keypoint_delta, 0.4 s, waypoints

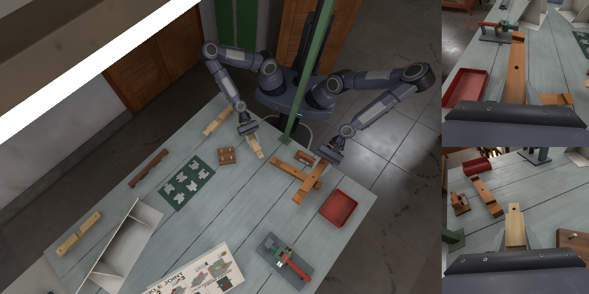R 86 1169 610, 32 63 -70, -91 0 -42, 40. L 371 1085 408, -51 63 -59, -76 0 65, 40. Base. Camera 1251, -7 89 45, 100 8 0

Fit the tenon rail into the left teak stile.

R463385383479498491553497521 L414547425516500490453501539 B500500500
